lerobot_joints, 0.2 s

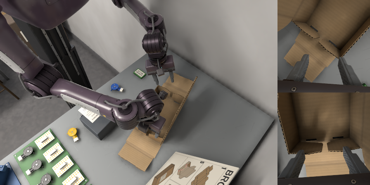R joints 8 -3 -6 83 -51 -93 -31, 458 -113 76, 0 -1 -100, 100 -3 0, 73. L joints 0 20 -28 106 -39 -81 10, 421 114 103, 29 6 -96, -84 -47 -28, 56. Torso joints 886. Base. Camera 567 -350 749, -28 46 -84, 87 49 -2
{"right_j1.pos": 8.3, "right_j2.pos": -2.8, "right_j3.pos": -6.2, "right_j4.pos": 83.2, "right_j5.pos": -50.9, "right_j6.pos": -92.9, "right_j7.pos": -30.6, "right_grip.pos": 67, "left_j1.pos": -0.3, "left_j2.pos": 19.5, "left_j3.pos": -28.3, "left_j4.pos": 105.9, "left_j5.pos": -38.8, "left_j6.pos": -81.4, "left_j7.pos": 9.6, "left_grip.pos": 51, "t1.pos": 886.1, "forward.pos": 0.0, "left.pos": 0.0, "turn_left.pos": 0.0}

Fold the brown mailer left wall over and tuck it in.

{"right_j1.pos": 7.9, "right_j2.pos": -1.6, "right_j3.pos": -7.7, "right_j4.pos": 82.6, "right_j5.pos": -50.3, "right_j6.pos": -91.0, "right_j7.pos": -29.7, "right_grip.pos": 67, "left_j1.pos": -0.1, "left_j2.pos": 28.5, "left_j3.pos": -31.8, "left_j4.pos": 107.8, "left_j5.pos": -27.9, "left_j6.pos": -77.0, "left_j7.pos": 19.4, "left_grip.pos": 51, "t1.pos": 885.4, "forward.pos": 0.0, "left.pos": -0.1, "turn_left.pos": 0.0}
